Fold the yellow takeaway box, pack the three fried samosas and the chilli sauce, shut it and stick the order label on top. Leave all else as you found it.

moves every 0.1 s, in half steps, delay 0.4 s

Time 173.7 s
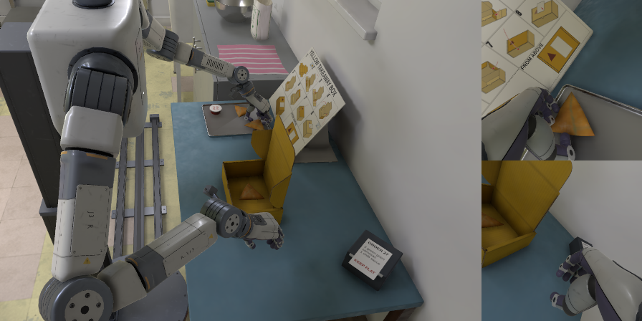C542 R527710400512599507588486546028t515525624i521568625m504569625r487569621l473571609e441658327 L537743573501600500406501534022t517479606i517427607m506456574r490460566l478461560e445658565

Lm500500497
Lm500500497r500500497l501499497
Lt500496499m500500497r500500497
Lm500500497
L500500500r500499498l500499499
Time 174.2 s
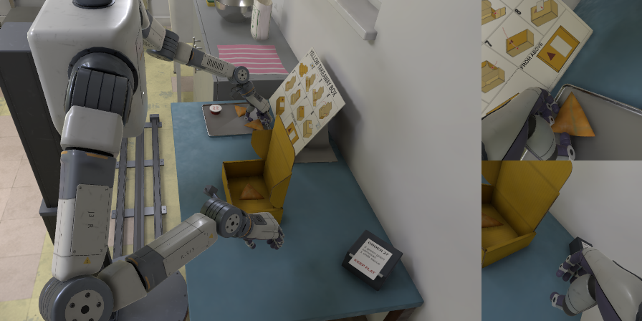C542 R527710400512599507588486546028t515525624i521568625m504569625r487569621l473571609e441658327 L537743573500600500406500534022t517479606i517428607m506456571r490460563l479461557e445658565

hold
L500498500r500499500
L500490500r500499500
L500478500i500504499
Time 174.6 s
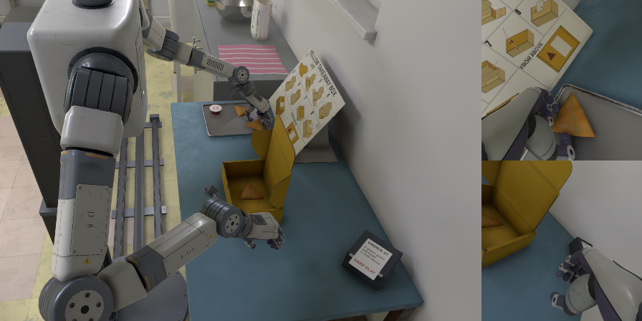C542 R527710400512599507588486546028t515525624i521568625m504569625r487569621l473571609e441658327 L537743573500600500406500534021t517479606i517428607m506456568r490460561l479460555e445658565

L499460502m500500499r500499499l500500499
L498446499r500499498
L492432486500496500500m500499498
L482430465500492500500
